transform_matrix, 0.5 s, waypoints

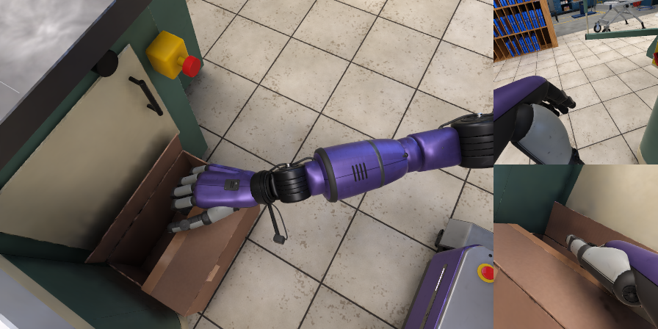R 1034 130 221, 33 34 -88, 85 30 43, 0, tips 112 167 140, 39 109 163, 9 113 172, -21 104 163, -52 95 141. L 635 507 507, 41 2 -91, 5 -100 0, 168, tips 26 18 216, 37 -182 218, 7 -183 219, -22 -184 213, -49 -181 180. Camera 752 206 1193, 23 -28 -93, -85 -52 -6
right matrix: -0.413 0.850 0.326 1.034 0.891 0.302 0.340 0.130 0.191 0.431 -0.882 0.221; gripper: 0.000; thumb: 0.112 0.167 0.140; index: 0.039 0.109 0.163; middle: 0.009 0.113 0.172; ring: -0.021 0.104 0.163; little: -0.052 0.095 0.141
left matrix: 0.912 0.049 0.408 0.635 0.046 -0.999 0.018 0.507 0.409 0.003 -0.913 0.507; gripper: 0.168; thumb: 0.026 0.018 0.216; index: 0.037 -0.182 0.218; middle: 0.007 -0.183 0.219; ring: -0.022 -0.184 0.213; little: -0.049 -0.181 0.180

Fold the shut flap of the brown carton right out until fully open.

right matrix: -0.419 0.852 0.314 1.005 0.887 0.311 0.340 0.131 0.192 0.422 -0.886 0.285; little: -0.053 0.095 0.141
left matrix: 0.911 0.049 0.408 0.635 0.046 -0.999 0.018 0.507 0.409 0.003 -0.913 0.506
